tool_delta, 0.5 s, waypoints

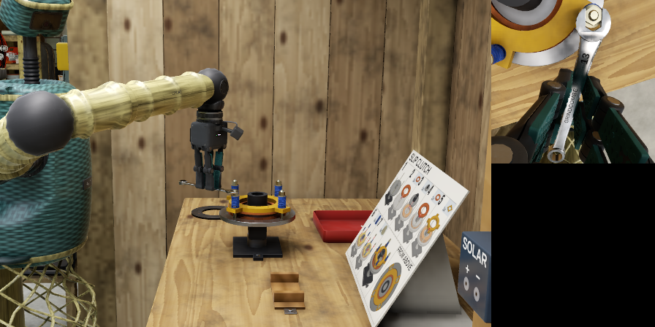R -87 336 1507, -2 100 -1, -57 -2 -82, 14. Base. Camera 512, 0 19 98, 100 -1 0

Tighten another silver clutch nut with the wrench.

R506506499502501487486 B500500501
